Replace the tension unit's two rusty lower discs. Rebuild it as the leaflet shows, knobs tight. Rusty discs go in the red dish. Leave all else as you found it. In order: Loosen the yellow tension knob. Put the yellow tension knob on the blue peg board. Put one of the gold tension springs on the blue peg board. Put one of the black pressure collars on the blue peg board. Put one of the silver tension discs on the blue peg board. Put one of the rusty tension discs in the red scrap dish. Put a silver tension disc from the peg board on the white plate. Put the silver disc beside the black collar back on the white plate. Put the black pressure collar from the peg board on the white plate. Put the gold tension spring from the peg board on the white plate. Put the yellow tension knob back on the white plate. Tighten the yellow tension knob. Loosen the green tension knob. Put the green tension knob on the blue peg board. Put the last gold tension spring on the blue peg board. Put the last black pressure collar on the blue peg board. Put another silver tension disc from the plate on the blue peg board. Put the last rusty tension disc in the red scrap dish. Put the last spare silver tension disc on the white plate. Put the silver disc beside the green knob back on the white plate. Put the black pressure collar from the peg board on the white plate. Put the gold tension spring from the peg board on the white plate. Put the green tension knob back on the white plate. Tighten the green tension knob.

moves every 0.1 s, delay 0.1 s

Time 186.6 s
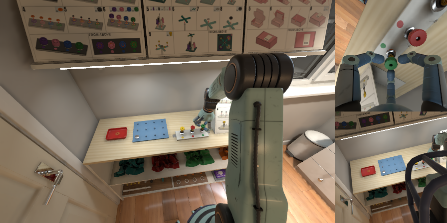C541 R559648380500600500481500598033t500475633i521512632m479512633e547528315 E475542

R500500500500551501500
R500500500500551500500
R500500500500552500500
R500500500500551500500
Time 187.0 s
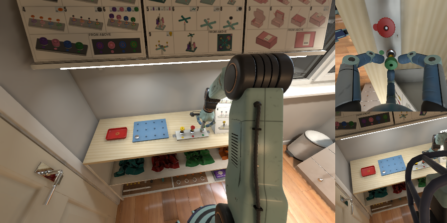C541 R559648380500600500556500583033t500475633i521512632m479512633e547529315 E475542

R500500500500552500500
R500500500500551500500
R500500500500553500500
R500500500500552500500
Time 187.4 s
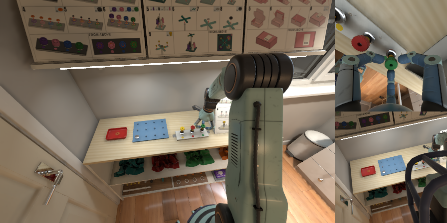C541 R559648380500600499599500510033t500475633i521512632m479512633e547529315 E475542

R500500500501552500500
R500500500501551500500
R500500500500553500500
R500500500500552500500
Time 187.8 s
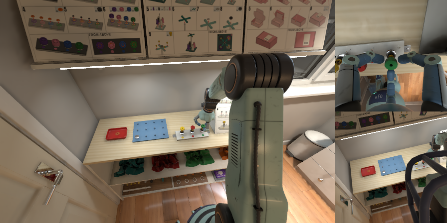C541 R559648380500600500577500436033t500475633i521512632m479512633e547529315 E475542

R500500500500551500500
R500500500500551500500
R500500500500540500500
R500500500500519500500
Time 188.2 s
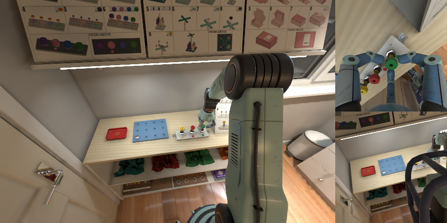C541 R559648380500600500519500402033t500475633i521512632m479512633e547528315 E475542

hold
hold
Rt500506500i496498501m505498500
hold
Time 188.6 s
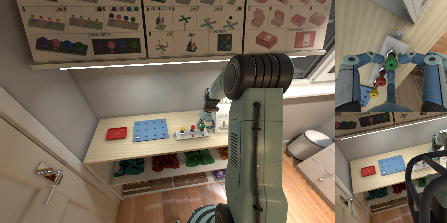C541 R559648380500600500503500400033t500476633i521512632m479512633e547528315 E475542

Ri496498500m505498500
Rt500499500i495497500
Ri497498499m500500499
R500500500t500502498i496498497m504497497
Rt500505497i494496495m507496495
Rt500503498i496498497m505497497
R499499500500497500500i495497497m506497497
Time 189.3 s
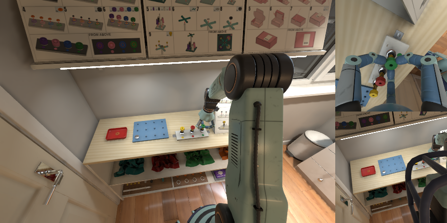C541 R559648380500600500503500400023t500481632i517509632m483510632e547529315 E475542

R500499500500479500500t500503498i494497496
R500499501500459500500m507497496
R500499501500450500500t500504498i493496496
R500499500500448500500t500504498i493495495m509496495
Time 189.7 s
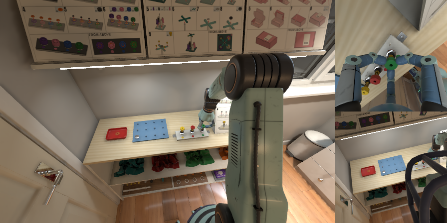C541 R559648380500600500534500406023t500480632i516510632m483509632e547529315 E475542

R500499500500448500500t500505498i492494495
R500499500500448500500t500505497m510495494
R500499500500448500500
R500499500500448500500m510496494
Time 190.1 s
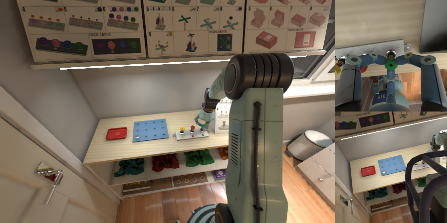C541 R559648380500600500590500457022t500481632i516509632m483509632e547529315 E475542

R500499500500448500500
R500499500500448500500
R500499500500448500500
R500499500500448500500
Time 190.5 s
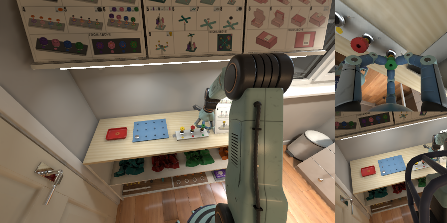C541 R559648380500600500594500533022t500481632i516509632m483509632e547529315 E475542

R500499500500448499500
R500499500500449499500
R500499500500448500500
R500499500500448500500
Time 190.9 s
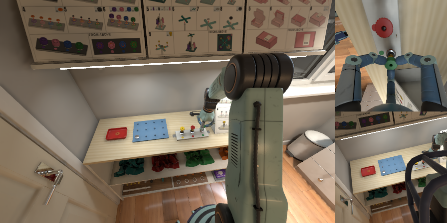C541 R559648380500600500543500590022t500481632i516509632m483509632e547528315 E475542

R500499500500447500500
R500499500500448500500
R500499500500448500500
R500499500500448500500
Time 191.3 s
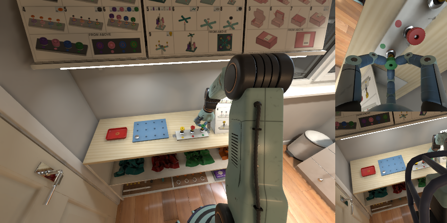C541 R559648380500600500468500595022t500481632i516509632m484509632e547528315 E475542

R500499500500449499500
R500499500500448499500
R500499500500448500500
R500499500500448500500
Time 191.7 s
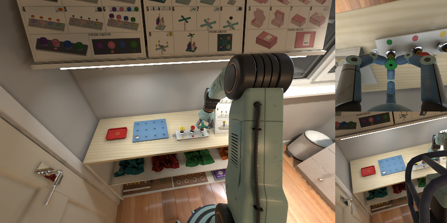C541 R559648380500600500410500544022t500481632i516509632m484509632e547528315 E475542

R500499500500448500500
R500499500500449500500
R500499501500448500500
R500499501500448499500
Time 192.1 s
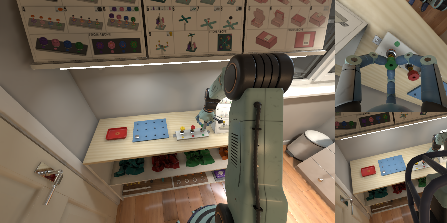C541 R559648380500600500405500468022t500481632i516509632m484509632e547528315 E475542

R500499500500448499500
R500499500500452500500
R500499501500469500500
hold
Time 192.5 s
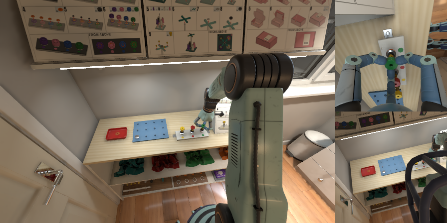C541 R559648380500600499459500409022t500481632i516509632m484509632e547529315 E475542

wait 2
Rt500502499i496497497m505498497
Rt500499500i499500500m501500500
Rt500498500i502501500m498501500
R500499500t500496500i503502500m497502500
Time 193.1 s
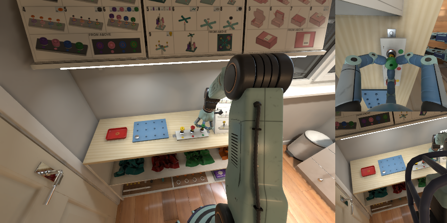C541 R559647380500600500462500407025t500480632i518511633m482510633e547528315 E475542

Ri503501499m497502499
hold
Rt500499500i502501500m498501500
hold
R500500500500511501500
